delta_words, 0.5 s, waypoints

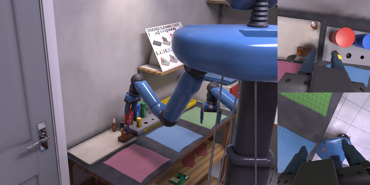R 447 846 1693, 0 100 0, 99 0 -11, 94. L -52 775 1697, -21 96 21, 70 0 71, 44. Base. Camera 938, 0 36 93, 100 0 0

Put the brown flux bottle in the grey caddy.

R right 0 L left 87 down 18 away 16 tipnear 3 cw 2 tipright 3 B500500500
